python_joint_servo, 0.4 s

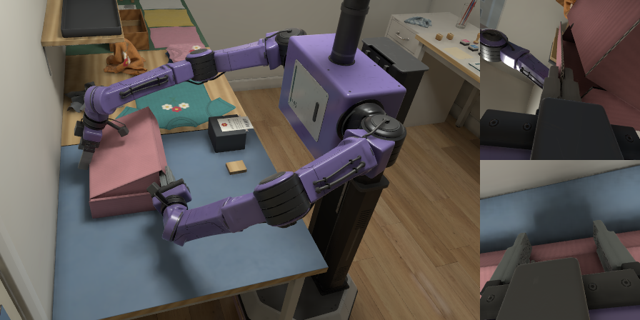R joints 73 21 108 45 -98 -78 49, 740 -221 68, 39 -1 -92, -3 -100 0, 86. L joints 89 23 45 78 -148 67 -142, 514 -39 109, -2 -100 0, 92 -2 -39, 7. Torso joints 729. Base. Camera 631 825 896, -28 -71 -64, -95 31 7
right.servo_j([1.266, 0.361, 1.888, 0.792, -1.707, -1.360, 0.852])
right.gripper.move(0.086)
left.servo_j([1.556, 0.397, 0.780, 1.362, -2.577, 1.173, -2.483])
left.gripper.move(0.007)
torso.move(0.729)
base.move(0.000, 0.000, 0.000)

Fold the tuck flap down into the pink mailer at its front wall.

right.servo_j([1.266, 0.359, 1.888, 0.790, -1.706, -1.360, 0.848])
left.servo_j([1.597, 0.389, 0.733, 1.408, -2.520, 1.181, -2.312])
left.gripper.move(0.036)
